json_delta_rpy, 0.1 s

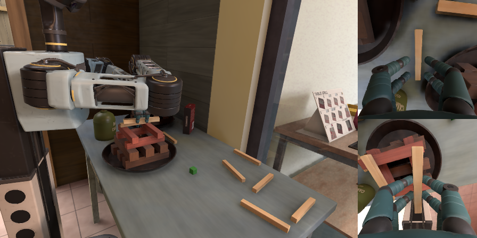R 324 5 1051, -1 -1 -100, 2 -100 1, 11, tips 19 -13 130, 19 14 131, -19 14 131, -19 -13 131. L 365 284 911, 0 0 -100, 34 -94 0, 27, tips 19 22 131, 19 -22 131, -19 -22 131, -19 22 131. Base. Camera 219 -776 1321, 31 90 -32, 95 -31 5

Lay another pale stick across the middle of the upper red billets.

{"right": {"position": {"x": -0.2, "y": 11.9, "z": -5.9}, "rotation": {"roll": 0.1, "pitch": 0.1, "yaw": 3.1}, "grip": 0.00}, "left": {"grip": 0.25}}
